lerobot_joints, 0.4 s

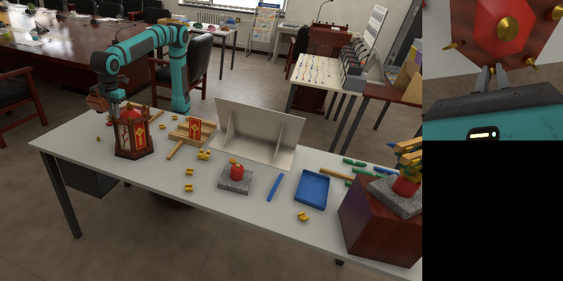R joints 19 1 95 0 83 -5, 636 -204 991, 0 0 -100, 25 97 0, 17. Camera 1557 223 1518, -83 0 -56, -5 100 7
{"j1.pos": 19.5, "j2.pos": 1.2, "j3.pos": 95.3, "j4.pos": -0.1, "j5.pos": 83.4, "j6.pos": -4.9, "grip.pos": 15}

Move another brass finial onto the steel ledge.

{"j1.pos": 19.0, "j2.pos": 1.2, "j3.pos": 94.7, "j4.pos": -0.2, "j5.pos": 83.6, "j6.pos": 14.8, "grip.pos": 0}
